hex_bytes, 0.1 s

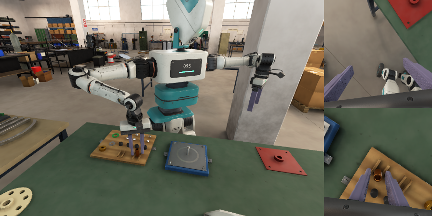R -117 513 584, 0 100 0, -97 0 -23, 36. L 538 373 823, 0 100 0, -66 1 -75, 128. Base. Camera 539, 0 43 90, 100 -1 0

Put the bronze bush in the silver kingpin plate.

800800800800800800E15800800800800800800000800800800
